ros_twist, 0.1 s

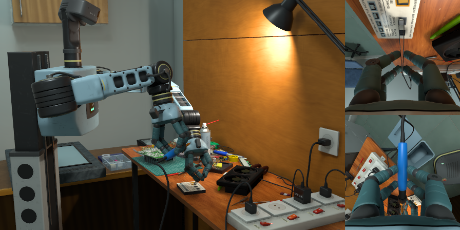R 421 -352 227, 21 -17 -96, -92 31 -25, 13, tips 19 -14 131, 19 15 130, -19 15 130, -19 -16 130. L 511 -114 70, 17 -55 -82, 96 29 0, 4, tips 19 9 131, 19 -11 131, -19 -8 131, -19 8 131. Base. Camera 437 -1431 517, -2 98 -17, 100 1 -1

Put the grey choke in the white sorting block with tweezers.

right_twist: {linear: {x: 0.000, y: 0.000, z: 0.000}, angular: {x: 0.00, y: 0.00, z: 0.00}}
right_gripper: {position: 0.000}
right_thumb: {thumb_x: 0.000, thumb_y: 0.000, thumb_z: 0.000}
right_index: {index_x: 0.000, index_y: 0.000, index_z: 0.000}
right_middle: {middle_x: 0.000, middle_y: 0.000, middle_z: 0.000}
right_ring: {ring_x: 0.000, ring_y: 0.000, ring_z: 0.000}
left_twist: {linear: {x: 0.007, y: -0.010, z: -0.017}, angular: {x: -0.04, y: 0.00, z: 0.00}}
left_gripper: {position: 0.000}
left_thumb: {thumb_x: 0.000, thumb_y: 0.000, thumb_z: 0.000}
left_index: {index_x: 0.000, index_y: 0.000, index_z: 0.000}
left_middle: {middle_x: 0.000, middle_y: 0.000, middle_z: 0.000}
left_ring: {ring_x: 0.000, ring_y: 0.000, ring_z: 0.000}
cmd_vel: {linear: {x: 0.000, y: 0.000}, angular: {z: 0.00}}
